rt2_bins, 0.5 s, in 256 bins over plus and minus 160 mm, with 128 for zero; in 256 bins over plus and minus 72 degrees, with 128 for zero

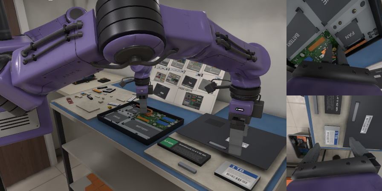R 555 -407 116, 0 0 -100, 87 50 0, 94. L 530 80 31, 0 0 -100, 55 84 0, 16. Base. Camera 94 -742 445, 44 83 -35, 87 -48 -4

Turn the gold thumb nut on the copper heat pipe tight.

0 128 128 128 128 128 128 0 128 128 128 128 128 234 210 128 128 128
